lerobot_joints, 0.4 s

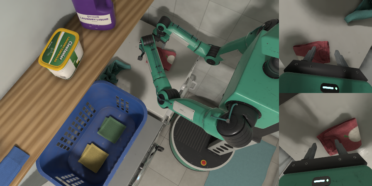R joints 25 2 -1 83 7 -105 -74, 630 -247 85, 5 7 -100, -97 23 -3, 64. L joints 48 -10 -50 53 32 -89 -57, 646 -115 97, 3 -10 -99, 98 -22 5, 67. Torso joints 842. Base. Camera 293 577 1403, 19 -31 -93, -87 -49 -2
{"right_j1.pos": 25.0, "right_j2.pos": 2.4, "right_j3.pos": -1.3, "right_j4.pos": 83.2, "right_j5.pos": 6.7, "right_j6.pos": -105.0, "right_j7.pos": -74.4, "right_grip.pos": 58, "left_j1.pos": 47.9, "left_j2.pos": -10.3, "left_j3.pos": -49.8, "left_j4.pos": 53.5, "left_j5.pos": 32.0, "left_j6.pos": -88.5, "left_j7.pos": -57.2, "left_grip.pos": 61, "t1.pos": 842.3, "forward.pos": 0.0, "left.pos": 0.0, "turn_left.pos": 0.0}

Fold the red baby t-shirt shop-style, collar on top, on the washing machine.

{"right_j1.pos": 21.9, "right_j2.pos": 0.6, "right_j3.pos": 2.3, "right_j4.pos": 87.7, "right_j5.pos": 6.6, "right_j6.pos": -104.7, "right_j7.pos": -68.4, "right_grip.pos": 58, "left_j1.pos": 49.1, "left_j2.pos": -9.6, "left_j3.pos": -53.0, "left_j4.pos": 54.8, "left_j5.pos": 31.8, "left_j6.pos": -90.7, "left_j7.pos": -63.9, "left_grip.pos": 64, "t1.pos": 842.3, "forward.pos": 0.0, "left.pos": 0.2, "turn_left.pos": 0.0}
